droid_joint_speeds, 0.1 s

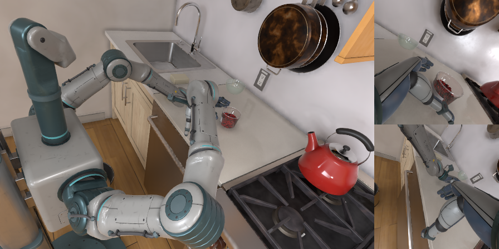R joints 154 48 56 110 -35 -68 30, 470 -76 1041, 0 1 -100, 74 67 0, 93, tips 15 -10 122, 21 103 119, 4 105 123, -13 105 119, -28 101 98. L joints 133 -7 6 79 -53 39 100, 750 -17 974, 34 -90 -27, -94 -33 -9, 93, tips 15 23 115, 21 -116 111, 4 -120 113, -12 -118 111, -29 -113 89. Torso joints 648. Camera -6 -510 1539, 58 53 -62, 77 -61 19

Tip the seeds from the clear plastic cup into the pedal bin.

[0.01, 0.01, 0.00, 0.01, 0.00, 0.00, 0.00, 0.00, 0.000, 0.000, 0.000, 0.000, 0.000, 0.000, 0.000, 0.000, 0.000, 0.000, 0.000, 0.000, 0.000, 0.000, 0.000, -0.08, -0.16, 0.00, -0.12, 0.32, -0.10, -0.10, 0.00, 0.000, 0.000, 0.000, 0.000, 0.009, 0.011, 0.000, 0.010, 0.004, 0.000, 0.020, 0.008, 0.003, 0.019, 0.019, 0.000]
